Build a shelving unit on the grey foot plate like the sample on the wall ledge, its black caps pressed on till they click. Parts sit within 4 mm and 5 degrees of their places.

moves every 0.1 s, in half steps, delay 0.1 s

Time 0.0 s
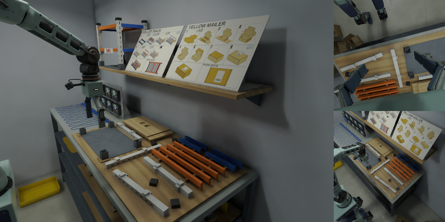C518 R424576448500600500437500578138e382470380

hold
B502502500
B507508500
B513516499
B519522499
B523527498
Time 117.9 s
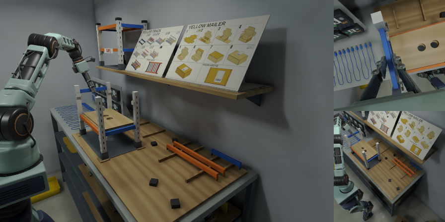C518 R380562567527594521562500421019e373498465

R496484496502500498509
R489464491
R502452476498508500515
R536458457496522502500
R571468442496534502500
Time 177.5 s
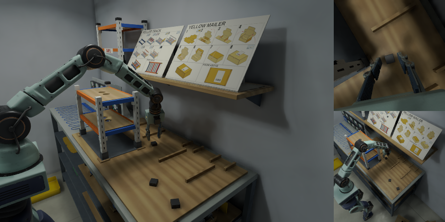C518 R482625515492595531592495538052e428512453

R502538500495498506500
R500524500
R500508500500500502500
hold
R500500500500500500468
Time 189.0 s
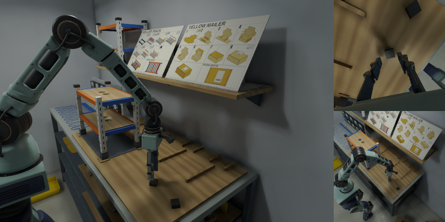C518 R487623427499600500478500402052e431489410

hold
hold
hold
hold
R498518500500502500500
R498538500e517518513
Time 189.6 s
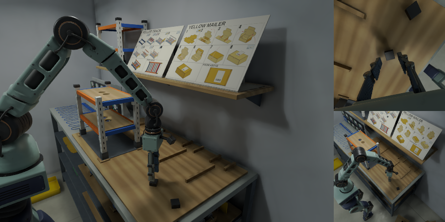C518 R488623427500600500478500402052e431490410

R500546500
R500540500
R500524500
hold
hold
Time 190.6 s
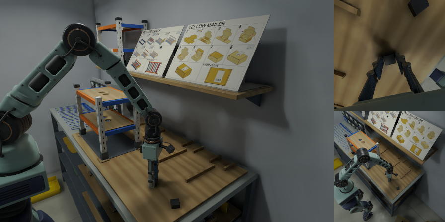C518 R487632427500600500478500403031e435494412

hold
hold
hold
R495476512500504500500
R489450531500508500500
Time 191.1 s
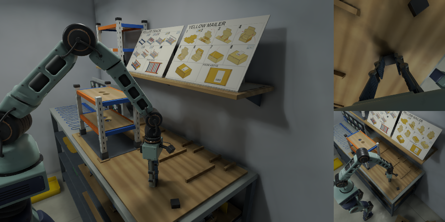C518 R487632427500600500477500403030e434492412

R481424556500512500500
R474410575500518500500
R471404583500520502500
R471402583500520502500
R473400583500520502500
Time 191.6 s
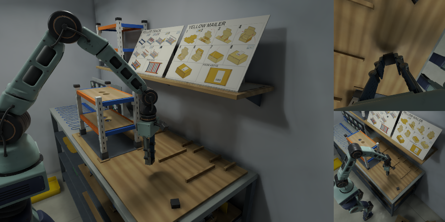C518 R481609445501600500463500407030e418482418

R471398585500520502500
R471400583500520502500
R471398585500520500500
R471400583500520500500
R473400583500520502500
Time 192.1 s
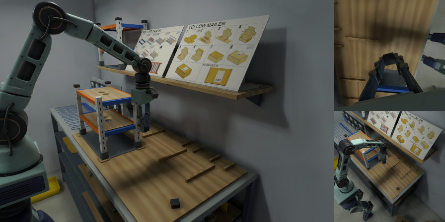C518 R473581468501600500446500416030e406477421

R473400583500520502500
R473402583500518500500
R469402587500520500500
R470408591500522500500
R470418595500522502500
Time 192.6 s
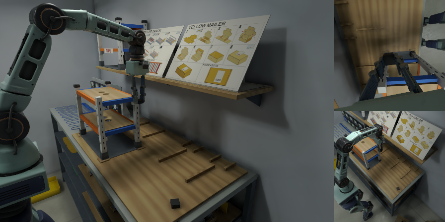C518 R465554491501600499431500428030e405479429

R470434591500522502500
R478476566502516500500
R487518539502508500500
R499524514
hold
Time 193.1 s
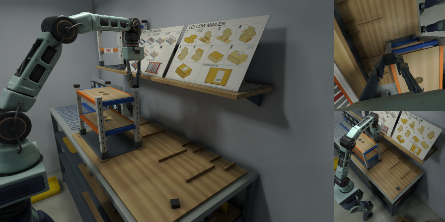C518 R459545508501600499421500438030e407485439

hold
hold
R500512502e492500505
R500524502
R498526502
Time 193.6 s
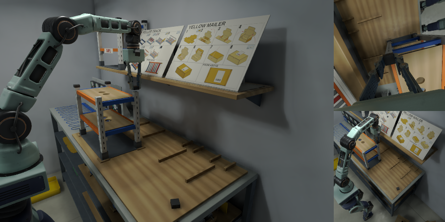C518 R459547508500600500421500438030e406485439

R500520500
R500518500
R500516500
R500510500
hold
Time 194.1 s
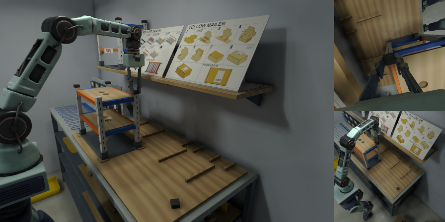C518 R459552508501600500421501438030e405484439

R500504502
R500502502
R500500500
hold
hold
R500500500500500502510
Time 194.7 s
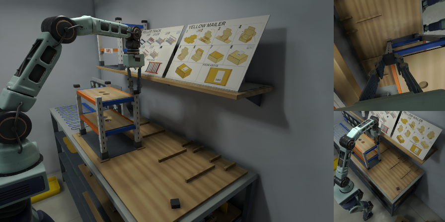C518 R459552508501600500421500438030e405484439

R500500502500500502506
hold
hold
R502488496500502500509
R503468490
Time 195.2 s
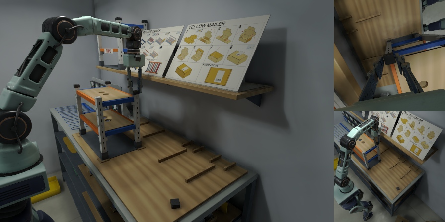C518 R459551508500600500421500439039e406485439

R513482469498504498513
R529528437496508496500
R541566414494512497500
R546576404494512495500
R546572404494512495500
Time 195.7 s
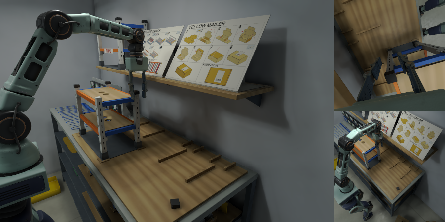C518 R467560491503600496416500445052e405480431

R545568400492514495500
R547566396492514497500
R547564396492514497500
R547564398492514495500
R545566398492514495500
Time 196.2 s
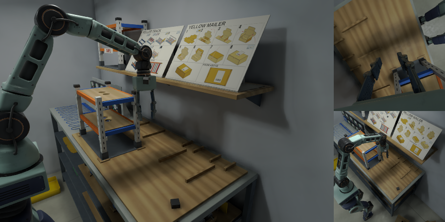C518 R480578463506599488410500456052e408479425

R545568400492514497500
R545570398492514497500
R547570398492512497500
R545568400492512497500
R544566402492514497500
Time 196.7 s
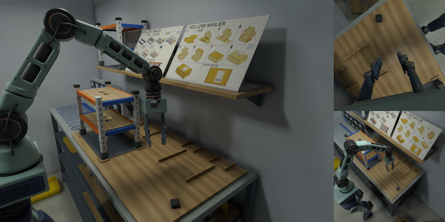C518 R493597435506598480405499468052e418484424

R542564404492514497500
R542562406492512497500e546532502
R541558412494510497500e546536502
R537556418494510497500e546536496
R535552421494510497500
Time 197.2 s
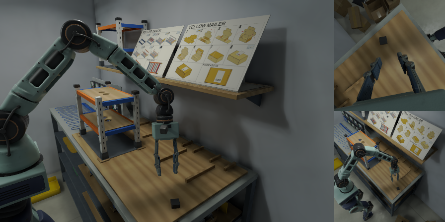C518 R503614410505596473402499479052e431493423

R530546431494510497500
R523538446496508498500
R517522466496504498500
R507508485
hold
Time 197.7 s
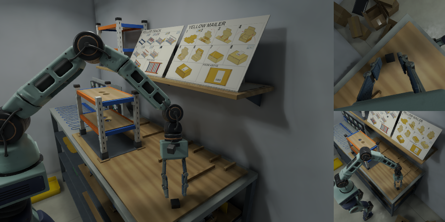C518 R509622398504595469401500485052e439500421

hold
hold
R500520500
R500538500
R500546500
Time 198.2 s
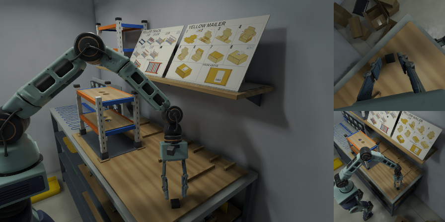C518 R509626398505595469401500485052e440502421

R500540500
R500524500502500500500
hold
hold
R500498500500500500468
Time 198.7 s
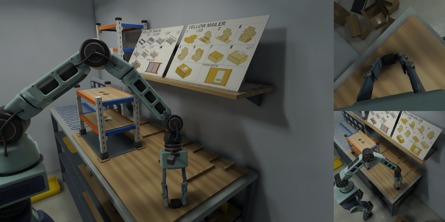C518 R509632398504595470401500485052e442505422

hold
hold
R500500500
hold
hold
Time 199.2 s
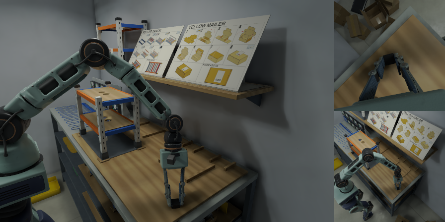C518 R509632398504595470401500485031e442505422

hold
hold
R489480511500504500500
R474456524500510500500
R452434544500516500500
R433426560498522500500
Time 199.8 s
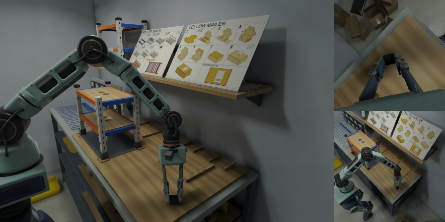C518 R505625402503595470401500490030e436498424

R426420569498526500500
R422418569500528502500
R424418569500528502500
R424418567500528502500
R424416571500526502500
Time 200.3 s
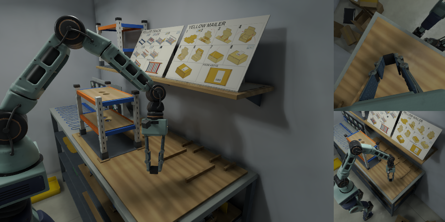C518 R485604420497595469401502514030e416484427

R422416569500526504500
R424416569498528504500
R424416571498528502500
R424416571500526502500
R422416569500526502500
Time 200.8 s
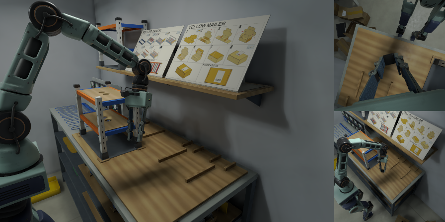C518 R464581438490595471407502537030e399475424

R424416569500526502500
R424414571500528502500
R424416571500528502500
R424418571500526502500
R420424573500528502500
